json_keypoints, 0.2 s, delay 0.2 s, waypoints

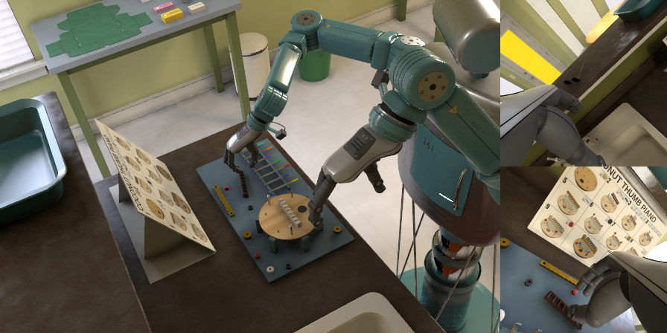R 517 -349 108, 0 0 -100, 96 -26 0, 26, tips 14 27 124, 21 67 125, 4 67 125. L 564 240 525, 0 0 -100, -100 0 0, 96, tips 15 12 123, 21 -106 124, 4 -106 125. Base. Camera 876 701 1137, -25 -69 -68, -89 44 -13
{"right": {"points": [517.8, -348.5, 227.7, 495.3, -342.7, 107.8, 539.4, -354.7, 107.6], "thumb": [14.5, 26.5, 124.1], "index": [21.3, 67.1, 125.2], "middle": [3.8, 67.3, 124.9]}, "left": {"points": [563.8, 239.8, 644.7, 505.7, 239.7, 524.8, 621.7, 239.6, 524.6], "thumb": [15.2, 12.0, 123.1], "index": [21.2, -105.6, 124.2], "middle": [4.1, -106.2, 125.3]}, "base": [0.0, 0.0, 0.000]}

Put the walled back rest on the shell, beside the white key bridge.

{"right": {"points": [521.3, -377.8, 191.0, 499.7, -371.6, 71.0, 543.2, -384.8, 71.1], "thumb": [14.6, 26.4, 124.2], "index": [21.2, 67.2, 125.2], "middle": [3.8, 66.8, 124.9]}, "left": {"points": [563.9, 239.1, 644.5, 506.0, 239.0, 524.5, 622.0, 239.0, 524.5]}, "base": [-0.3, -0.5, 0.000]}
